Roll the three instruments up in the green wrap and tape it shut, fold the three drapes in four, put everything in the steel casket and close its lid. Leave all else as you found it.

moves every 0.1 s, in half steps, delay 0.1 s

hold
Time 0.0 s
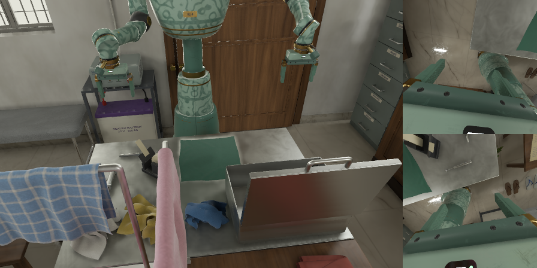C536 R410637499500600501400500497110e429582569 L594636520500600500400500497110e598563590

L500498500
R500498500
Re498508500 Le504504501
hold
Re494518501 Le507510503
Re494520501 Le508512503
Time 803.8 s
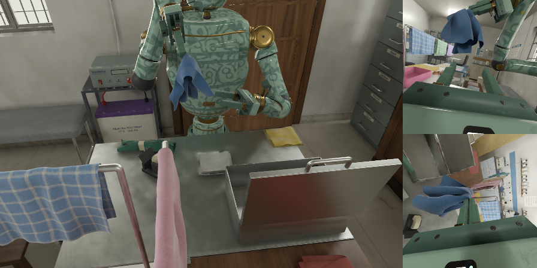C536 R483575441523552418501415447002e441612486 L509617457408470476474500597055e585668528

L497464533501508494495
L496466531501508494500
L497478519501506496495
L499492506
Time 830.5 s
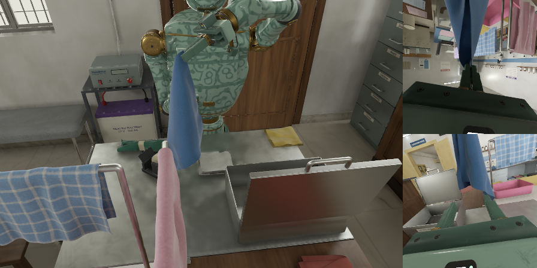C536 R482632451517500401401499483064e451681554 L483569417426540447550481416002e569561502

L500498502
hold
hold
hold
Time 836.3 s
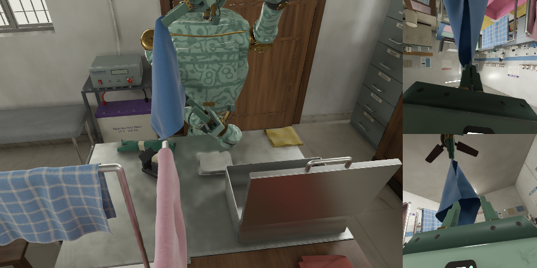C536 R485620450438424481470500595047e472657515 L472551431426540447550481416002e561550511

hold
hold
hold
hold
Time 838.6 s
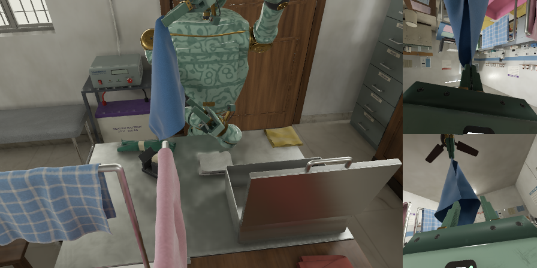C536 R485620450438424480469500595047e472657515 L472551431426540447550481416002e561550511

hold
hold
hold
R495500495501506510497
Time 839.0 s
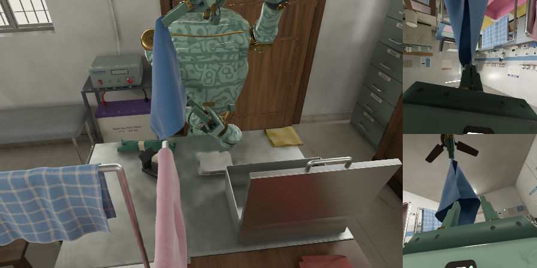C536 R485620450438424480469500595047e472657515 L472551431426540447550481416002e561550511

R490502485503510520500
R489502481501510524500
R489502483501508524500
R491500483501508524500
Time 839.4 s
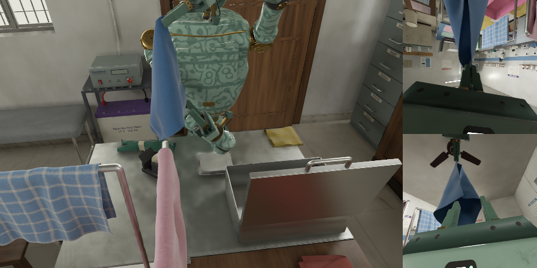C536 R483620447449416483476495597047e468657512 L472551431426540447550481416002e561550511

R491500483501510524494
R491496483503510524500
R493492483503510524496
R493490483501510524500
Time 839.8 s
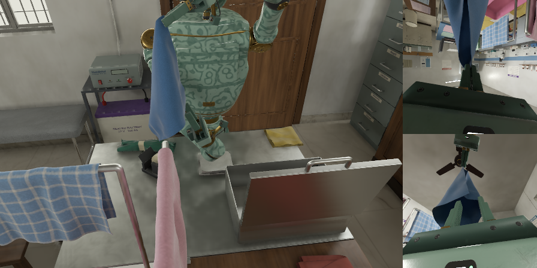C536 R482620443463408484484490598033e461656509 L472551431426540447550481416002e561550511

R493492483501508524500
R494492485501508524500
R494490485503508522500
R494478489502506514500
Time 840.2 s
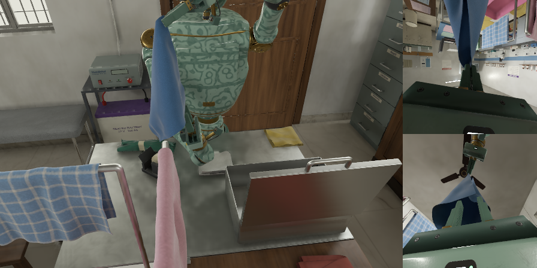C536 R480618439479403485493486599034e454655506 L472551431426540447550481416002e561550511

R493466493501502504497
R493462495500500500497
R493464497
R493464497
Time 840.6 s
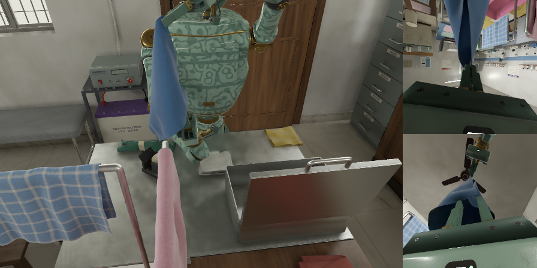C536 R479612437483403485496486599034e448654504 L472551431426540447550481416002e561550511

R493462497
R493462497
R495466497
R496478499
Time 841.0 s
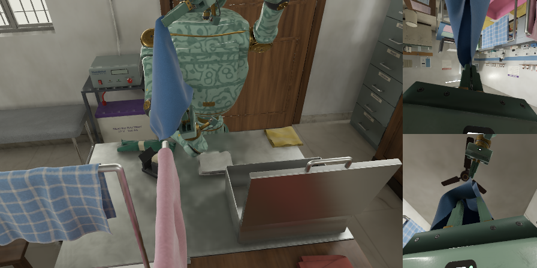C536 R477604436483403485495486599031e444652502 L472551431426540447550481416002e561550511

hold
hold
hold
hold
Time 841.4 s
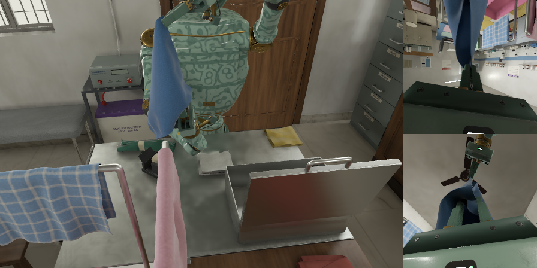C536 R477602436483403485495486599031e443651502 L472551431426540447550481416002e561550511

hold
hold
hold
hold
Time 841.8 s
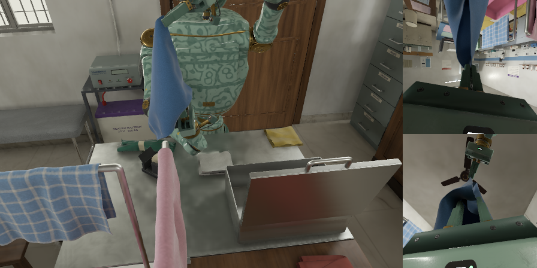C536 R477602436483403485495486599031e443651502 L472551431426540447550481416002e561550511

hold
hold
hold
hold
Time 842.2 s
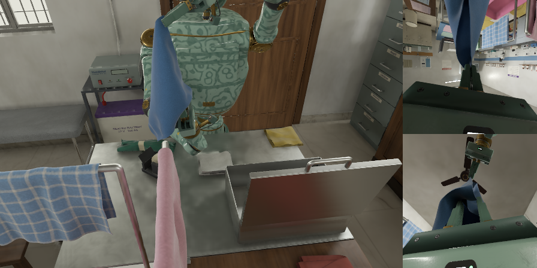C536 R477602436483403485495486599031e443651502 L472551431426540447550481416002e561550511

hold
hold
hold
hold
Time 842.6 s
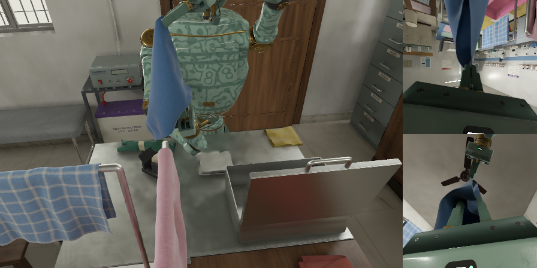C536 R477602436483403485495486599031e443651502 L472551431426540447550481416002e561550511

hold
hold
hold
hold
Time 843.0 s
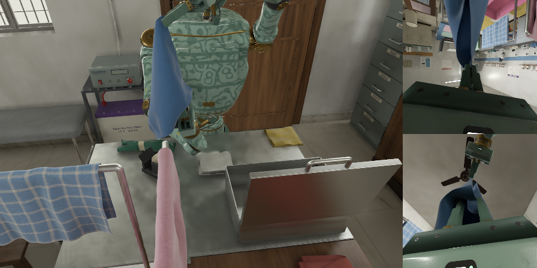C536 R477602436483403485495486599031e443651502 L472551431426540447550481416002e561550511

hold
hold
hold
R500498498498500500497
R497500496
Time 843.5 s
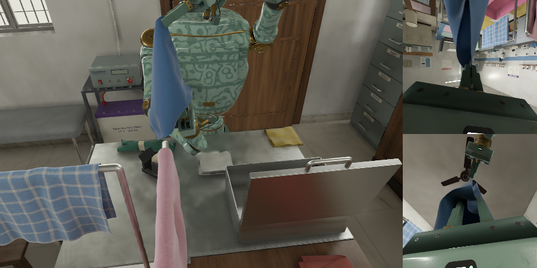C536 R477602436483403485495486599031e443651502 L472551431426540447550481416002e561550511

R495500497
R496500499500500502500
hold
hold
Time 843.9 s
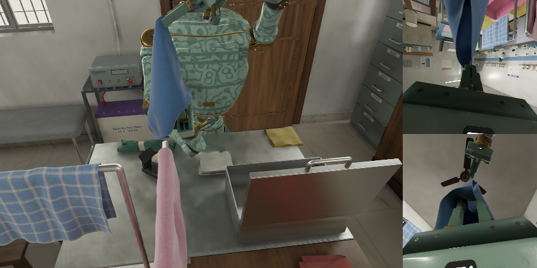C536 R476602435484402486496486599028e443651501 L472551431426540447550481416002e561550511

hold
R500498500500500500494
hold
R500498502500500500497
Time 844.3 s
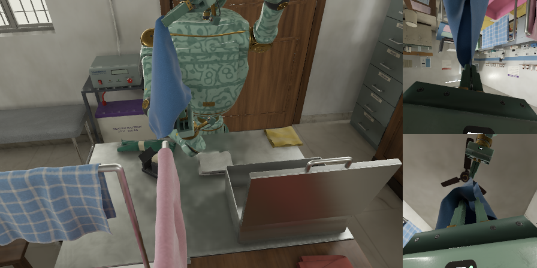C536 R476602435484402486496486599021e443651501 L472551431426540447550481416002e561550511

R500500502
hold
hold
R500498502500500500494
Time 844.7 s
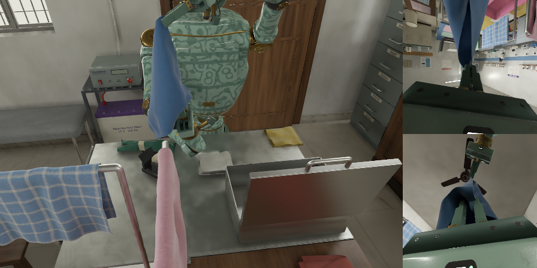C536 R476602435484402486496486599018e443651501 L472551431426540447550481416002e561550511

hold
R500498502500500500497
hold
hold
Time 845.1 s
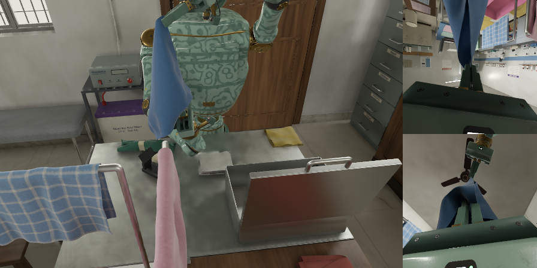C536 R476602435484402486495486599008e443651501 L472551431426540447550481416002e561550511

R500500500500500500497
hold
R500498502500500500497
hold
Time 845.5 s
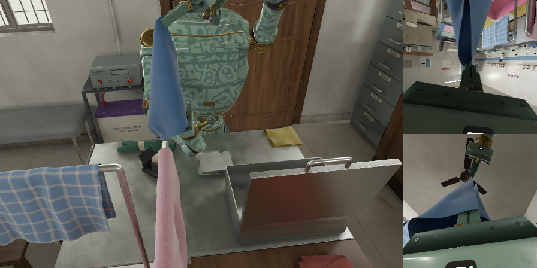C536 R476602435484402486496486599002e443651501 L472551431426540447550481416002e561550511

hold
R500500502500500500504
hold
hold
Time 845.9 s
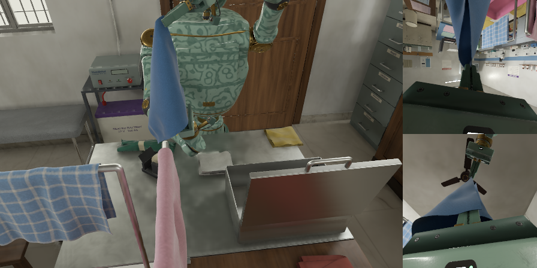C536 R476602435484402485495486599002e443651501 L472551431426540447550481416002e561550511

hold
hold
hold
hold
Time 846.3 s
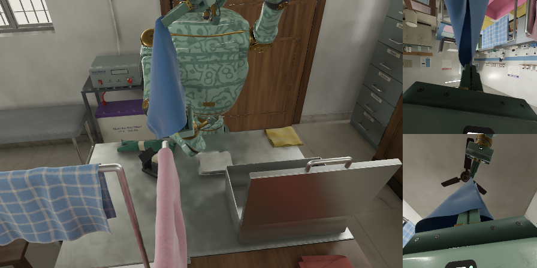C536 R476602435484402485495486599002e443651501 L472551431426540447550481416002e561550511

hold
hold
hold
hold
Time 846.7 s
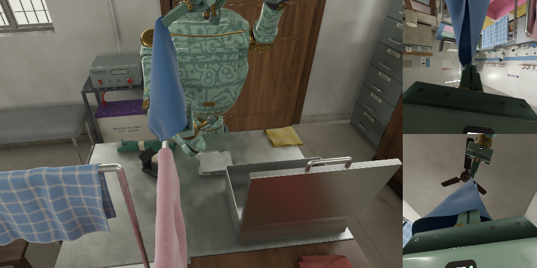C536 R476602435484402485495486599002e443651501 L472551431426540447550481416002e561550511

hold
hold
hold
hold
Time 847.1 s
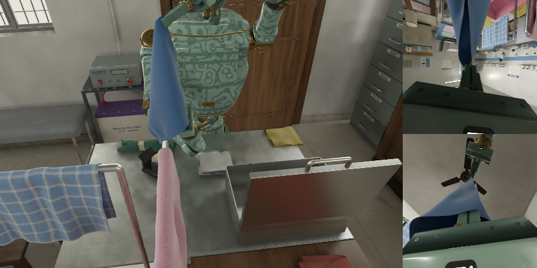C536 R476602435484402485495486599002e443651501 L472551431426540447550481416002e561550511

hold
hold
hold
hold
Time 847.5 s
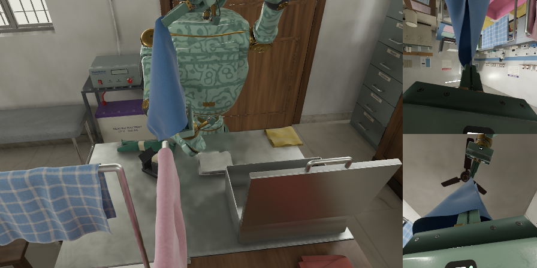C536 R476602435484402485495486599002e443651501 L472551431426540447550481416002e561550511

hold
hold
hold
hold
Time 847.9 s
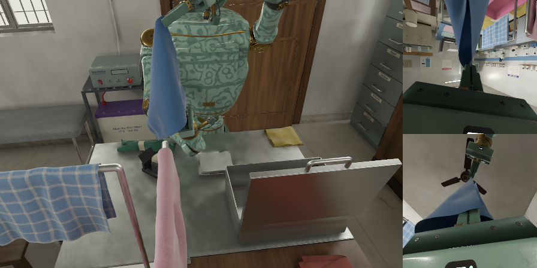C536 R476602435484402485495486599002e443651501 L472551431426540447550481416002e561550511

hold
hold
hold
hold
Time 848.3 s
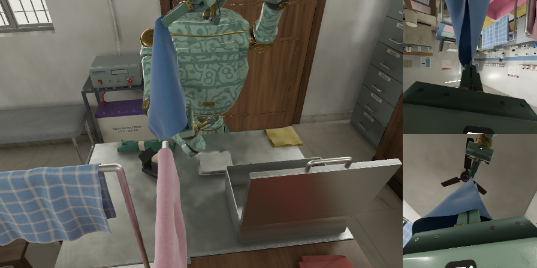C536 R476602435484402485495486599002e443651501 L472551431426540447550481416002e561550511

hold
hold
hold
R497500507501486494500 L504504501
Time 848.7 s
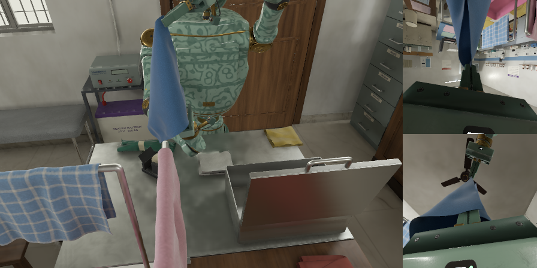C536 R476602435484402485495486599002e443651501 L472551431426540447550481416002e561550511

R496500513502474486500 L510508499498500502500
R496500517502472484500 L512508498
R496502517502472486500 L512508498498502502500
R496502517502470486500 L512510498496502503500
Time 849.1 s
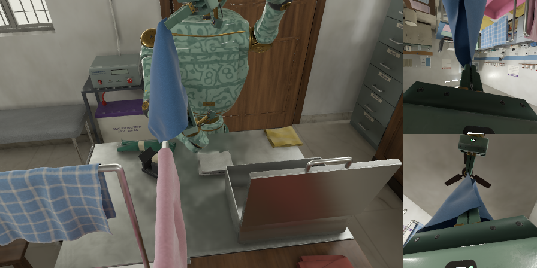C536 R476603437478405481477486596002e442653503 L474553430425539447550481416002e563550510

R496502515504470485500 L512510496
R496502517504470485500 L512508498499500504500
R496504517502470486500 L510508499
R498502516502472484500 L512508498498500502500
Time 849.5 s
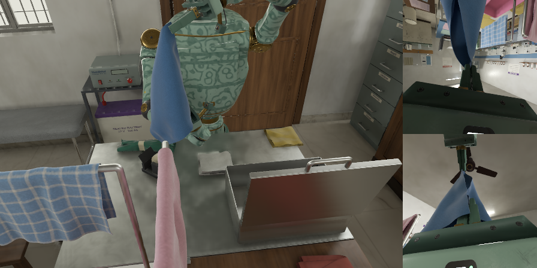C536 R475603440472408472454487588002e440657507 L476555430424536446550481416002e567551510

R498502514504472485500 L512508498498502502500
R498502514504470485500 L512510498498502502500
R496502517502470486500 L512510496498500502500
R498502516502472484500 L510510497496500503500
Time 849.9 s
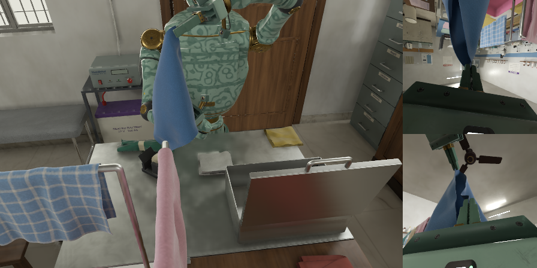C536 R474604443469412463435492575002e438661510 L479557429423534447550481415002e571553509

R498504514502472486500 L512508498496500503500
R498502514502470486500 L512508498499500504500
R498502514504470485500 L512508498499502504500
R500502512509472491500e473508512 L516512500497502505500
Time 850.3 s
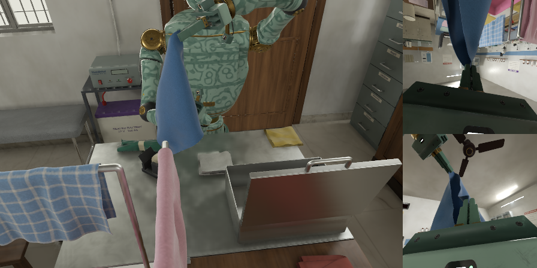C536 R474605446468416455421498561002e436664514 L481559428422532446550480416002e575554508

R501504508516472496500 L523514503497502507500
R501502506518472497500 L525516504497502507500
R501502506516472498500 L525516506497502507500
R501504506516472498500 L525516504497502507500
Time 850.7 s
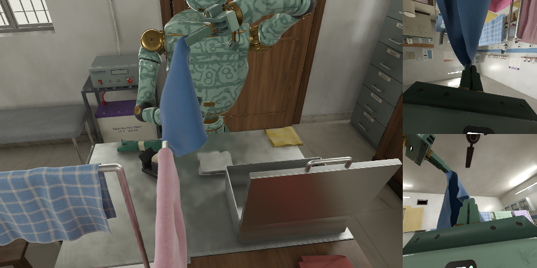C536 R474605448475423441409497542002e429666517 L485562428420527446550480416002e581557508

R501504506516472498500 L525516504497502507500
R501504506518472497500 L525516504497502508500
R501502508518472499500 L525516504497502508500
R501502508516472500500 L525516504497502507500
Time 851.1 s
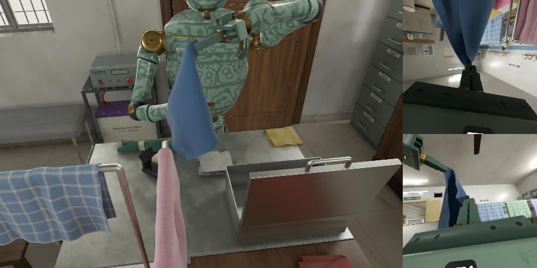C536 R474607449489434426402495519002e421667521 L492566429418520447550481415002e589561507

R501504508516472498500e457490510 L525518504497502507500
R501504508518472497500e457486508 L525516504497502508500
R503504508518472497500e459486508 L527516504497500508500
R503504510516472498500e459484510 L527516506495500507500
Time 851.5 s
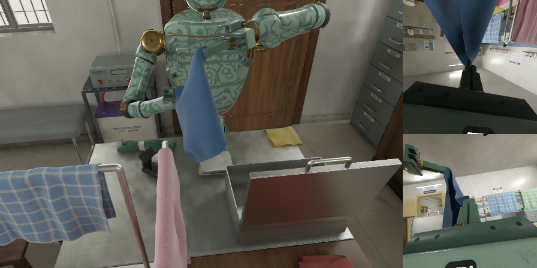C536 R475608451505444417400495497002e412665523 L497570430416514447550482415002e596568507

R503504510516472498500e457480510 L525516506497502507500
R501504510518472497500e455476509 L523516505497504507500
R503504510518472499500 L525518504497502508500
R511504508517474504500 L534522509497502508500
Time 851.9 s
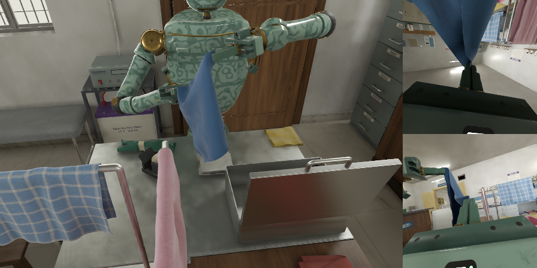C536 R475609453522455413403500476002e403661526 L503574430415509448550482415002e603575507

R517504508515476508500 L538522515497502507500
R513504504509486507500 L528514512499502504500
L509504505
hold
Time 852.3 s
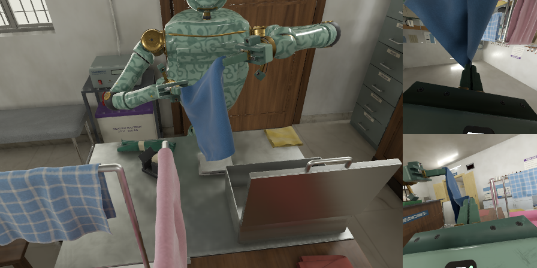C536 R478610454535464414407498463002e396655525 L509577433414504449550483415002e610584509

hold
hold
hold
hold
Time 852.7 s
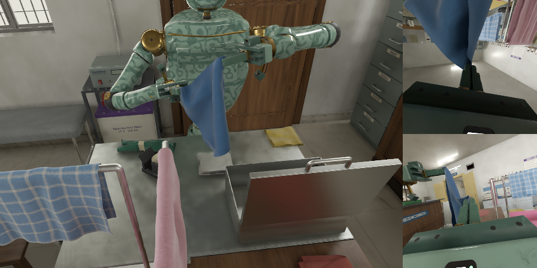C536 R478610454535464414407498463002e395655525 L509577432414504449550483415002e610584509

R511502505507488505500 L519512507499502504500
R521506507514476510500 L538524515497504507500
R525506506516474512500 L547528517497504508500
R523506507518474512500 L545528518497504508500
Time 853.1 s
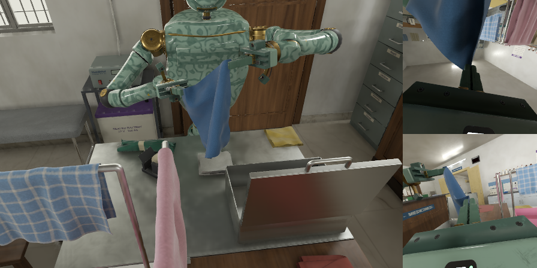C536 R481611454546471416412497453002e392651524 L515581434413501450549484415002e614590510

R522508509518474512500 L543528518497504508500
R520508509516474512500 L543528518497504507500e526574525
R520508509516474512500 L543528518497504507500e520576523
R520508509516474512500 L543528518497504508500e516574526
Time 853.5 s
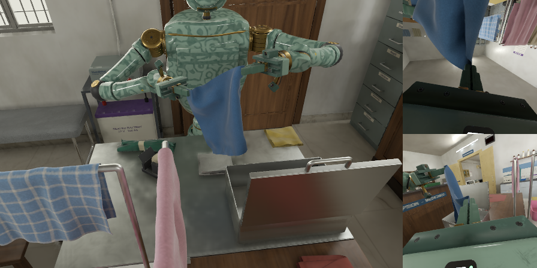C536 R485613456563486423422497437002e386640522 L524587438412495452548485414002e620605515

R520508509516474512500 L545528518497504508500e512570529
R522506509516476512500 L545526518497504508500e511566531
R532506510514482512500 L551528519e511558535
R544506510510488511500 L557532520502502502500e512552539
